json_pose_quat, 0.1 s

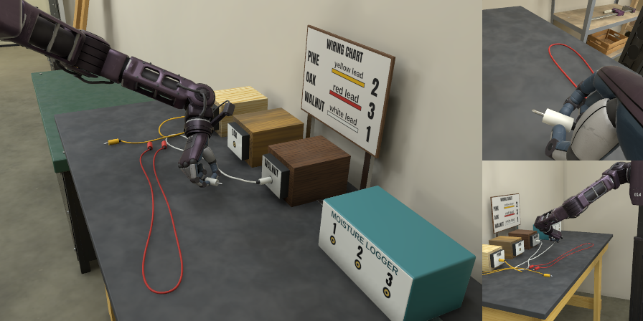R 180 -535 59, -33 -44 -84, -79 61 0, 3, tips 14 27 90, 15 48 91, 6 37 53, -9 35 47, -18 35 43. Base. Camera -708 -553 586, 88 -5 -46, -4 -100 2
{"arm": {"position": [0.180, -0.535, 0.059], "rotation": [0.257, 0.424, -0.859, 0.128], "gripper": 0.003, "thumb": [0.014, 0.027, 0.090], "index": [0.015, 0.048, 0.091], "middle": [0.006, 0.037, 0.053], "ring": [-0.009, 0.035, 0.047], "little": [-0.018, 0.035, 0.043]}, "base": [0.000, 0.000, 0.000]}

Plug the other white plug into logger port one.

{"arm": {"position": [0.179, -0.536, 0.059], "gripper": 0.000, "thumb": [0.015, 0.033, 0.087], "index": [0.016, 0.041, 0.087], "little": [-0.018, 0.035, 0.042]}, "base": [-0.039, -0.019, 0.024]}
